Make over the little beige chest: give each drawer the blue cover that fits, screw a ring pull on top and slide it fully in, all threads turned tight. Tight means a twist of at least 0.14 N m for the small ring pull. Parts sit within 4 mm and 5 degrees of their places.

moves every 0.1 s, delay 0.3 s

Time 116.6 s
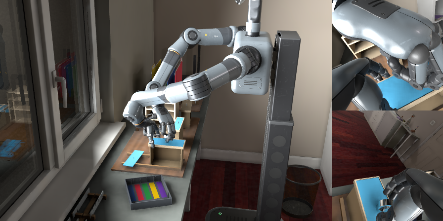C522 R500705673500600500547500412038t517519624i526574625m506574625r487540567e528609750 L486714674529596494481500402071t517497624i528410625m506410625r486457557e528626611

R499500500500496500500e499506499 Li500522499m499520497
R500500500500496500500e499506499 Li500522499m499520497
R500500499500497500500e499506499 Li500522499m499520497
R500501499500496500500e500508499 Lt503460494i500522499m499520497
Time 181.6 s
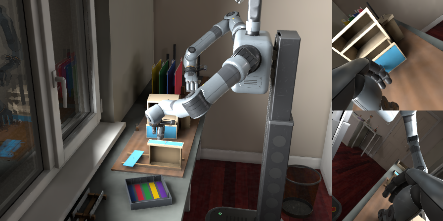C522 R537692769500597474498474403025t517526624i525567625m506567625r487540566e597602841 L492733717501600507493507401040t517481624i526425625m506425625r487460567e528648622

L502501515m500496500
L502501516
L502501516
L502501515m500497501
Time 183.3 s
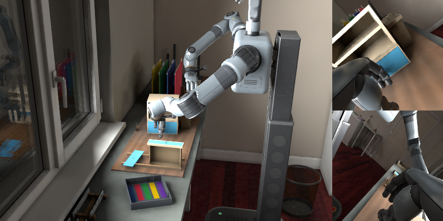C522 R537692768500597474498474403025t517526624i525567625m506567625r487540566e596602841 L493732733500600508494508400040t516482624i526428624m506423625r487460567e524652632

R502505518504477501500t500484500i501516500m500516500 L508491468502504500500i500501501m500503500
R502507517505473501500i501510500m500510500 L515480469504506500500i500503500m500503500
R500509516506471502500 L525470474505508499500m500503500
R498511515505471503500 L531464482505509499500
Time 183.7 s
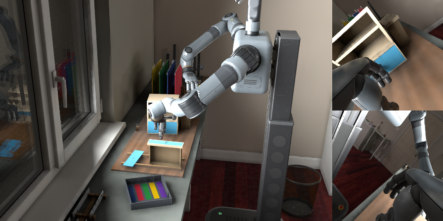C522 R538693774503597477514477404051t517513624i527580625m506581625r487540566e594604841 L494732727501600508493508401044t516482624i526422624m506421625r487460567e526650627

R496512514505472503500 L534461489505510498500
R494512513505472503500e475511493 L536460494505510498500
R493512512504471504500e475509492 L536460495505509498500e510476482
R491510511504471504500e477509492 L534462494505508498500e510475484
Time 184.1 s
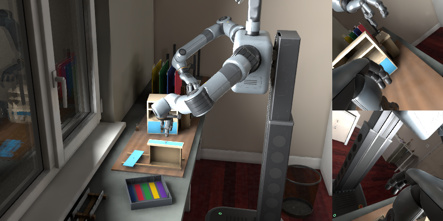C522 R538697781508599487553484417071t517503624i528590625m506590625r487540566e584610840 L504720716502599515483515403041t516482624i526425625m506425625r487460567e532641613

R490508510503472504500e480509492 L531465493504507498500
R489507510502474505500e484507493 L525472493503505498500
R489505511502476505500e489505495 L518480494502504498500
R491504511502480504500e493502497 L510489496
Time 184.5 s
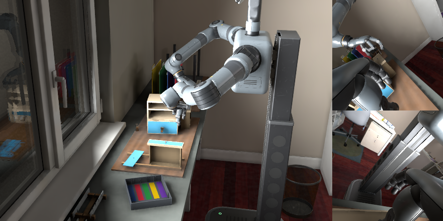C522 R534702787506600497587493451071t517503624i528590625m506591625r487540566e572615837 L520701713506597522469523408040t516482624i526425625m506425625r487460567e538628603

R494503509501486503500e496501498
R497502506501493501500e498501499
Re498499499
hold
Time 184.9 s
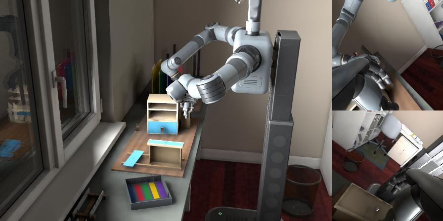C522 R530704792501600500598499480071t517503624i528590625m506591625r487540566e569616835 L527694711509597524465526410040t516482624i526425625m506425625r487460567e540624600

hold
R501507498500499500500
R501513496
R501515497499499500500
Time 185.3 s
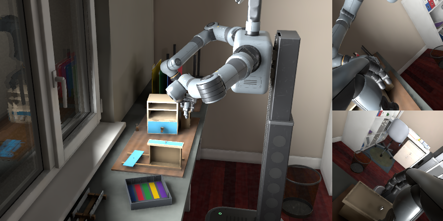C522 R529705793500600501599500487071t517503624i528590625m506591625r487540566e568616835 L527694711509597524465526410040t516482624i526425625m506425625r487460567e540624600

R500514500
R501513500
R501511500
R500507500
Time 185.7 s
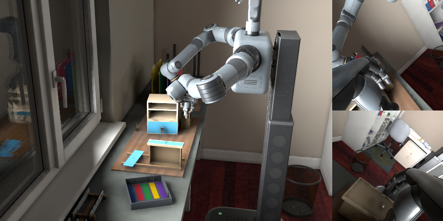C522 R530710792500600500599500488071t517503624i528590625m506591625r487540566e566620834 L527694711509597524465526410040t516482624i526425625m506425625r487460567e540624600

hold
hold
hold
Rt500505500i500496500m500495500
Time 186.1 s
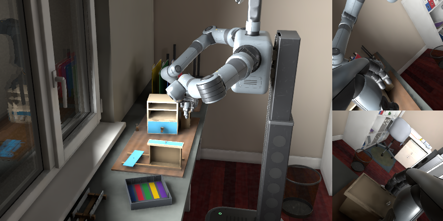C522 R530714793500600500599500488071t517503624i528590625m506591625r487540566e566622833 L527694711509597524465526410040t516482624i526425625m506425625r487460567e540624600

hold
Rt500505500i500496500m500495500
Rt500504500i500496500m500495500
Rt500504500i500495500m500495500
Rt500504500i500495500m500495500
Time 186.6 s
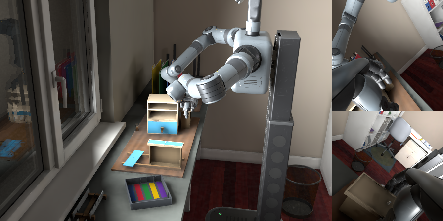C522 R530714792500600500599500488062t517507624i527586625m506586625r487540566e566622833 L527694711509597524465526410040t516482624i526425625m506425625r487460567e540624600

Rt500504500i500495500m500495500
Rt500499500i500495500m500500499
Rt500507500i500497500m500497499
Rt501523497i499491499m500490498r500500498
Rt503538492i499484498m500483496r500500497
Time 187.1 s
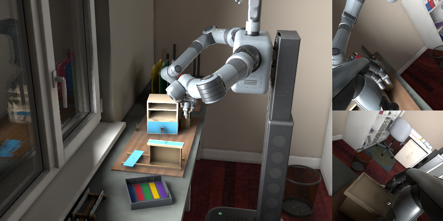C522 R530714792500600500599500488055t517509624i527580625m506581625r487540566e566622833 L527694711509597524465526410040t516482624i526425625m506425625r487460567e540624600

Rt504539490i499482497m500481495
Rt504540489i498479496m500479494r500500497
Rr500500497
hold
Rr500500497
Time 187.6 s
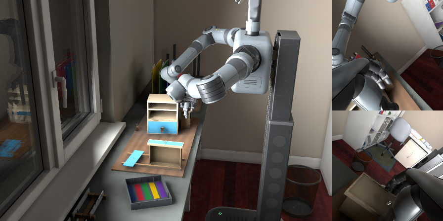C522 R530714793500600500599500488051t516513624i527580625m506580624r487540564e566622833 L527694711509597524465526410040t516482624i526425625m506425625r487460567e540624600

hold
R501495500 L499500496
R501487500r500501498 L498500487
R502481499500501500500 L496500477
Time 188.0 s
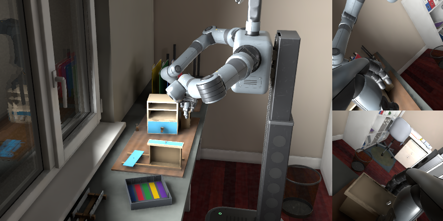C522 R530714792500600500599500488051t516513624i527580625m506580624r487541560e566622833 L527694711509597524465526410040t516482624i526425625m506425625r487460567e540624600

R505478497501502500500 L494500469
R512479489500503500500r500501499 L493500465
R519485477500505500500 L493500465
R522492465500507500500 L495500469
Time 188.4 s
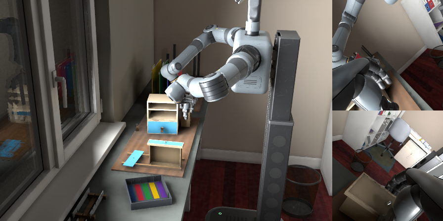C522 R530708792500600500599500487051t516513624i527580625m506580624r487541558e568618835 L526694704509597524465526410040t516482624i526425625m506425625r487460567e546619597

R518496455500507500500e491502496 L495500475
R510500449500506500500e480507490 L497500484
R501503447500506500500
R493504448499506499500 L499501499
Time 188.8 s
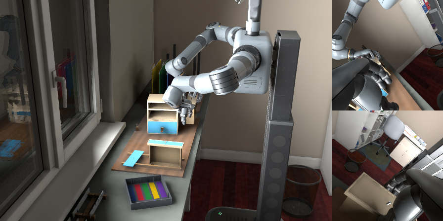C522 R538703780500600500598500479051t516513624i527580625m506580624r487542557e568617835 L523693690509597524465526410040t516482624i526425625m506425625r487460567e552612594

R486504450499506500500
R479504452499506500500
R474504455499506500500e469514468
R469504457500506500500e470511465
